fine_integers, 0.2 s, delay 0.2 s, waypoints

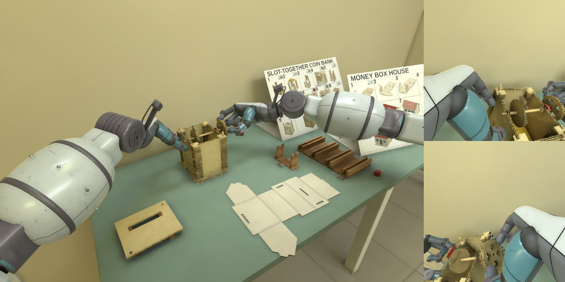R 894 -34 129, -13 90 -42, 99 15 0, 31, tips 24 23 138, 24 94 139, 9 55 79. L 869 141 134, 9 -70 -71, -99 -13 0, 29, tips 21 -24 153, 22 -92 155, 9 -54 93. Base. Camera 209 265 517, 81 -30 -51, -37 -93 -6
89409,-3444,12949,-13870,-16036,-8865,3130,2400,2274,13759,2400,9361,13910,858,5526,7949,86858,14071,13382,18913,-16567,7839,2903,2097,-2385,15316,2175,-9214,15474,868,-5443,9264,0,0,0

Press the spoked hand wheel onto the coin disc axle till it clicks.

89223,-3370,12949,-13798,-15704,-9101,1726,2494,3771,13368,2622,7865,13416,854,5527,8018,86894,13626,13382,18912,-16566,7838,2912,2105,-2355,15318,2111,-9156,15468,864,-5407,9192,7,-9,-9
